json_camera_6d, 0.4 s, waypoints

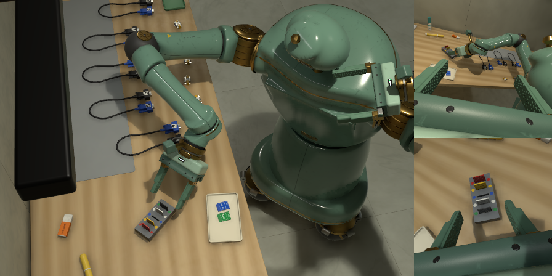R -100 148 1359, -44 88 17, -80 -47 37, 70. L 297 -94 1197, -95 12 28, 3 -87 49, 110. Camera 1241, 0 -59 -81
{"right": {"position": [-0.100, 0.148, 1.359], "rotation": [-0.404, -0.023, -0.915, -0.803, -0.470, 0.366], "gripper": 0.070}, "left": {"position": [0.297, -0.094, 1.197], "rotation": [-0.303, -0.479, -0.824, 0.034, -0.870, 0.492], "gripper": 0.110}}

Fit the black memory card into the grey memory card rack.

{"right": {"position": [-0.083, 0.087, 1.339], "rotation": [-0.404, -0.024, -0.915, -0.803, -0.470, 0.367], "gripper": 0.070}, "left": {"position": [0.297, -0.094, 1.197], "rotation": [-0.303, -0.479, -0.824, 0.034, -0.870, 0.493], "gripper": 0.110}}
